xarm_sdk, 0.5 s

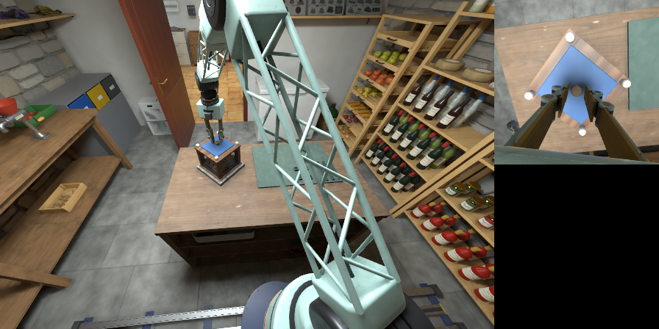R 860 324 1087, 0 0 -100, -26 -97 0, 38. Base. Head -5 47. Camera 61 204 1707, 68 -6 -73, -8 -100 0
arm.set_servo_cartesian([860.1, 323.6, 1087.0, -180.0, 0.2, -14.9])
arm.set_gripper_position(185)
base.move(0.0, 0.0, 0.0)
head.move(-4.6, 46.7)

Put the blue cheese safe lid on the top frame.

arm.set_servo_cartesian([832.8, 313.8, 1183.7, -180.0, 0.3, -14.9])
arm.set_gripper_position(340)
base.move(0.0, 0.1, 0.0)
head.move(-4.7, 46.7)
